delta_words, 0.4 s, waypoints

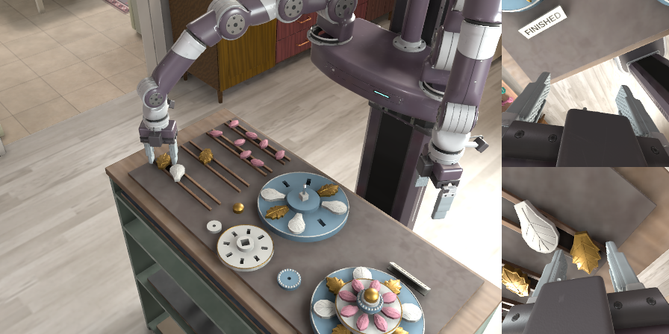R -253 929 1100, 1 100 1, -100 1 9, 57. L 403 793 803, 0 100 0, -12 0 99, 94. Base. Camera 1834, 0 66 75, 100 0 0

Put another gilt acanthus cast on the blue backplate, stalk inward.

R right 0 tipaway 0 close 4 L right 0 tipaway 0 B500500500
